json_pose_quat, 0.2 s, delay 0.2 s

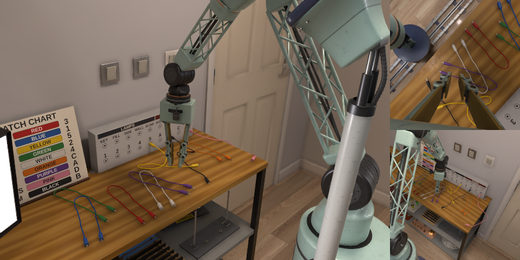R 635 143 122, -5 8 -100, 83 55 0, 25. Camera -284 1011 849, 62 -66 -43, -71 -70 4
{"arm": {"position": [0.635, 0.143, 0.122], "rotation": [0.043, -0.472, -0.881, -0.022], "gripper": 0.025}}

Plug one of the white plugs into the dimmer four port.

{"arm": {"position": [0.583, 0.247, 0.120], "rotation": [0.059, -0.210, -0.976, -0.014]}}
